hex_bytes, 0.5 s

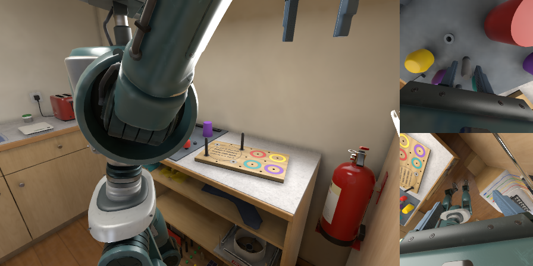R 202 -34 398, 0 100 0, 29 0 -96, 110. L -141 439 1140, 0 100 0, 100 0 7, 38. Base. Camera 1341, -1 37 93, 100 2 0

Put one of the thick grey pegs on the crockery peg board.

8008008008008008000008017FE806800800800FFF800800800
